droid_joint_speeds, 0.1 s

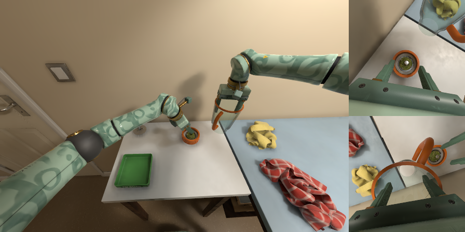R joints 113 39 -113 81 -104 97 -163, 549 -266 205, 0 0 -100, 15 99 0, 80. L joints 70 6 -70 72 -134 75 -34, 548 -96 103, 18 -52 -84, -95 -33 0, 63. Torso joints 367. Base. Camera 140 -4 550, 74 -3 -67, -5 -100 0

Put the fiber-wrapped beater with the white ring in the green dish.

[0.00, 0.00, 0.00, -0.01, 0.00, 0.00, -0.01, 0.00, -0.15, -0.16, -0.04, -0.30, -0.01, -0.22, -0.08, 0.60, 0.000, 0.000, 0.000, 0.00]
